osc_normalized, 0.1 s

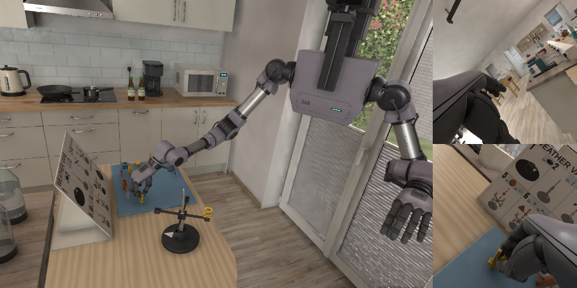R 544 -542 51, 8 -3 -100, 94 -34 8, 2, tips 15 37 124, 21 54 125, 5 54 125, -11 40 65, -27 38 59. L 499 313 332, 53 -9 -84, -82 16 -54, 96, tips 15 12 123, 26 -105 124, 5 -106 125, -16 -106 122, -40 -102 103. Base. Camera 1189 188 765, -78 -46 -42, -55 83 11

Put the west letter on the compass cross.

[-0.001, 0.000, 0.003, 0.000, 0.000, 0.000, 1.00, 0.000, 0.000, 0.000, -0.003, -0.006, -0.004, 0.000, 0.000, 0.000, 0.000, 0.000, -0.008, 0.000, 0.000, -0.008, 0.000, 0.000, 0.000, 0.000, 0.000, 0.000, -1.00, 0.000, 0.000, 0.000, 0.000, 0.000, 0.000, 0.000, 0.000, 0.000, 0.000, 0.000, 0.000, 0.000, 0.000, 0.000, 0.000, 0.000, 0.000]
